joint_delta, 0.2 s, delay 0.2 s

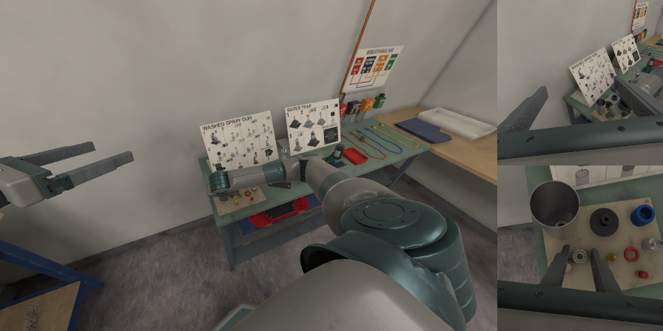R joints 50 42 -74 116 -148 97 100, 584 -262 19, 38 -25 -89, -54 -84 1, 40. L joints 46 25 -18 132 -115 77 12, 582 37 435, 50 -82 -28, -84 -53 6, 128. Torso joints 745. Camera 122 -50 687, 58 -44 -68, -60 -80 0

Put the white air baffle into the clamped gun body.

R499498501498499501504481
